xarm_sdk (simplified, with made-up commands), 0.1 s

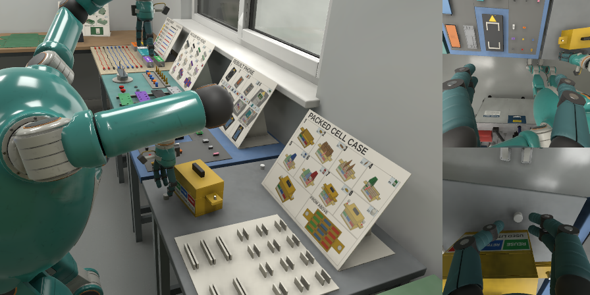R 349 42 40, 0 -1 -100, -16 99 -1, 40, tips 0 -29 146, 12 28 147, -12 28 147. L 370 356 405, 0 -1 -100, 0 -100 1, 126, tips 0 75 145, 12 -74 147, -12 -74 147. Base. Camera 114 -907 696, 35 81 -46, 92 -38 5
right.set_servo_cartesian([348.6, 42.2, 40.4, -179.4, 0.2, -170.7])
right.set_gripper_position(269)
right.move_thumb(0.0, -29.0, 145.6)
right.move_index(11.5, 28.2, 146.9)
right.move_middle(-11.5, 27.9, 146.5)
left.set_servo_cartesian([370.5, 355.8, 404.7, 179.7, -0.1, 0.2])
left.set_gripper_position(850)
left.move_thumb(0.0, 75.1, 145.4)
left.move_index(11.5, -74.0, 146.6)
left.move_middle(-11.5, -74.0, 146.6)
base.move(0.0, 0.0, 0.0)

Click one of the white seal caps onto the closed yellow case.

right.set_servo_cartesian([348.7, 42.2, 39.4, -179.4, 0.2, -170.8])
right.set_gripper_position(230)
right.move_thumb(0.0, -24.0, 145.6)
right.move_index(11.5, 23.2, 147.0)
right.move_middle(-11.5, 23.9, 146.5)
left.set_servo_cartesian([370.3, 355.8, 404.7, 179.7, -0.1, 0.2])
